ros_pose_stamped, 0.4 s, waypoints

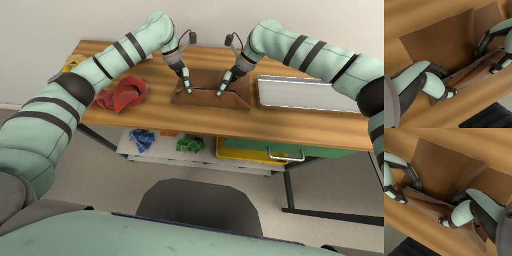R 493 -25 885, -73 49 -48, 55 1 -83, 24, tips 11 22 104, 18 60 106, 3 58 106. L 491 73 886, -75 -44 -49, -55 -1 84, 23, tips 12 -24 104, 18 -61 105, 3 -59 104. Base. Head 8 55. Camera 148 10 1313, 42 8 -90, 14 -99 -2
right_pose: {position: {x: 0.4934, y: -0.0246, z: 0.8852}, orientation: {x: -0.685, y: -0.519, z: 0.166, w: 0.484}}
right_gripper: {position: 0.0242}
right_thumb: {thumb_x: 0.0112, thumb_y: 0.0223, thumb_z: 0.1044}
right_index: {index_x: 0.0181, index_y: 0.0599, index_z: 0.1056}
right_middle: {middle_x: 0.0034, middle_y: 0.0585, middle_z: 0.1056}
left_pose: {position: {x: 0.4914, y: 0.0733, z: 0.8856}, orientation: {x: 0.684, y: -0.528, z: -0.191, w: 0.465}}
left_gripper: {position: 0.0233}
left_thumb: {thumb_x: 0.0121, thumb_y: -0.0242, thumb_z: 0.1038}
left_index: {index_x: 0.0180, index_y: -0.0611, index_z: 0.1052}
left_middle: {middle_x: 0.0034, middle_y: -0.0590, middle_z: 0.1045}
base: {forward: 0.0000, left: 0.0000, turn_left: 0.000}
head: {pan: 0.138, tilt: 0.960}

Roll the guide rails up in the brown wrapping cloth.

right_pose: {position: {x: 0.4927, y: -0.0248, z: 0.8859}, orientation: {x: -0.682, y: -0.521, z: 0.168, w: 0.485}}
right_gripper: {position: 0.0105}
right_thumb: {thumb_x: 0.0147, thumb_y: 0.0444, thumb_z: 0.0962}
right_index: {index_x: 0.0168, index_y: 0.0424, index_z: 0.1007}
right_middle: {middle_x: 0.0037, middle_y: 0.0495, middle_z: 0.1025}
left_pose: {position: {x: 0.4913, y: 0.0733, z: 0.8860}, orientation: {x: 0.684, y: -0.529, z: -0.190, w: 0.465}}
left_gripper: {position: 0.0089}
left_thumb: {thumb_x: 0.0146, thumb_y: -0.0447, thumb_z: 0.0968}
left_index: {index_x: 0.0175, index_y: -0.0440, index_z: 0.1006}
left_middle: {middle_x: 0.0036, middle_y: -0.0542, middle_z: 0.1027}
base: {forward: -0.0001, left: 0.0007, turn_left: 0.000}
head: {pan: 0.141, tilt: 0.960}
